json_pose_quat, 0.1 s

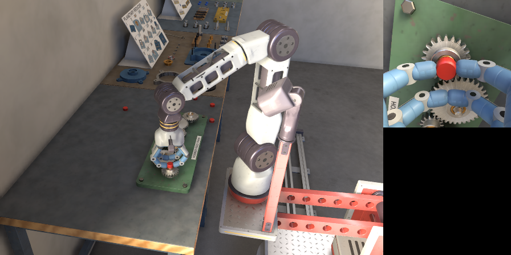R 607 187 53, 0 -1 -100, 95 31 0, 17, tips 18 -17 131, 18 16 131, -18 6 130, -18 -6 130. Base. Camera 403 1109 826, 12 -82 -55, -99 -17 3
{"arm": {"position": [0.607, 0.187, 0.053], "rotation": [0.004, 0.586, 0.810, -0.005], "gripper": 0.017, "thumb": [0.018, -0.017, 0.131], "index": [0.018, 0.016, 0.131], "middle": [-0.018, 0.006, 0.130], "ring": [-0.018, -0.006, 0.130]}, "base": [0.000, 0.000, 0.000]}

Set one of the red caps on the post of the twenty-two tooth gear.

{"arm": {"position": [0.606, 0.187, 0.052], "gripper": 0.002, "thumb": [0.018, -0.011, 0.128], "index": [0.019, 0.008, 0.127], "middle": [-0.018, 0.000, 0.127], "ring": [-0.018, 0.000, 0.127]}}
